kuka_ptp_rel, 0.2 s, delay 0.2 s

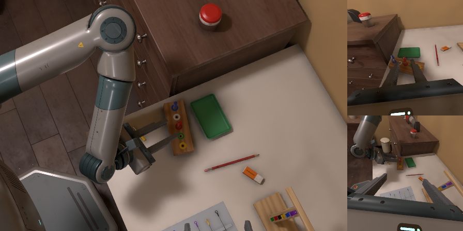R joints 33 73 1 128 -69 77 -11, 473 -307 266, 37 66 -65, 87 -49 -1, 128. L joints 102 -2 -122 133 -140 108 145, 536 -11 82, 86 6 -50, 7 -100 0, 40. Torso joints 609. Camera 293 -265 1323, 22 22 -95, 84 -53 7

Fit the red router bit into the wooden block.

R: PTP_REL {A1 -0.09, A2 0.01, A3 0.07, A4 -0.01, A5 0.01, A6 -0.01, A7 -0.04}
L: PTP_REL {A1 0.31, A2 -0.09, A3 0.17, A4 0.12, A5 0.37, A6 -0.05, A7 0.12}
